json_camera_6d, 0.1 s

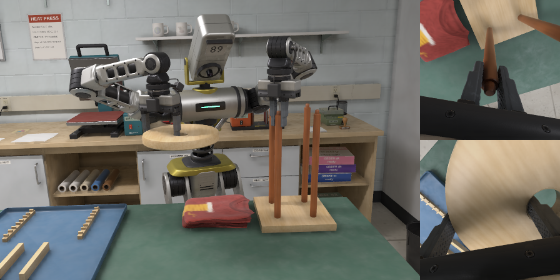R -141 -15 1114, 4 97 25, 90 7 -42, 91. L 199 -52 1090, 3 97 25, 83 11 -55, 19. Base. Camera 553, -3 -97 -25
{"right": {"position": [-0.141, -0.015, 1.114], "rotation": [0.426, -0.247, 0.870, 0.904, 0.073, -0.422], "gripper": 0.091}, "left": {"position": [0.199, -0.052, 1.090], "rotation": [0.559, -0.225, 0.798, 0.828, 0.111, -0.549], "gripper": 0.019}, "base": [0.000, 0.000, 0.000]}

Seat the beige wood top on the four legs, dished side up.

{"right": {"position": [-0.141, -0.017, 1.113], "rotation": [0.426, -0.246, 0.871, 0.903, 0.062, -0.424], "gripper": 0.081}, "left": {"position": [0.199, -0.049, 1.091], "rotation": [0.902, -0.139, 0.409, 0.430, 0.217, -0.876], "gripper": 0.000}, "base": [0.000, 0.000, 0.000]}
